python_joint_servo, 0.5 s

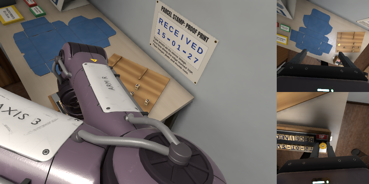R joints 83 73 -113 137 -71 -23 152, 272 -249 91, 0 0 -100, -2 -100 0, 24. L joints 134 13 -133 72 -77 50 143, 571 153 396, 0 0 -100, 9 -100 0, 110. Torso joints 785. Base. Camera 145 -501 635, 51 34 -79, 64 -76 8
right.servo_j([1.453, 1.268, -1.964, 2.389, -1.230, -0.393, 2.649])
right.gripper.move(0.024)
left.servo_j([2.341, 0.226, -2.325, 1.253, -1.345, 0.866, 2.490])
left.gripper.move(0.110)
torso.move(0.785)
base.move(0.000, 0.000, 0.000)

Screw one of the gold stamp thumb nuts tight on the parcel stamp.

right.servo_j([1.448, 1.265, -1.959, 2.389, -1.232, -0.394, 2.703])
right.gripper.move(0.039)
